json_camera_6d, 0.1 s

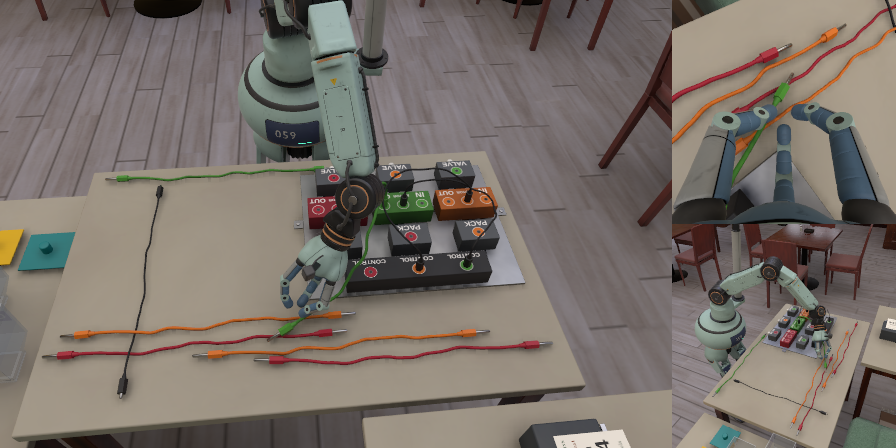R -71 155 958, -45 82 36, -57 -58 58, 20, tips 0 -18 146, 16 9 146, -15 9 147. Base. Camera 884, 1 -65 -76
{"arm": {"position": [-0.071, 0.155, 0.958], "rotation": [-0.684, -0.056, -0.728, -0.573, -0.576, 0.583], "gripper": 0.020, "thumb": [0.000, -0.018, 0.146], "index": [0.016, 0.009, 0.146], "middle": [-0.015, 0.009, 0.147]}, "base": [0.000, 0.000, 0.000]}

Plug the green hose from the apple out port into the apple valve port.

{"arm": {"position": [-0.071, 0.156, 0.958], "rotation": [-0.846, -0.122, -0.518, -0.381, -0.541, 0.750], "gripper": 0.019, "thumb": [0.000, -0.018, 0.146], "index": [0.016, 0.010, 0.147], "middle": [-0.015, 0.009, 0.147]}, "base": [0.000, 0.000, 0.000]}
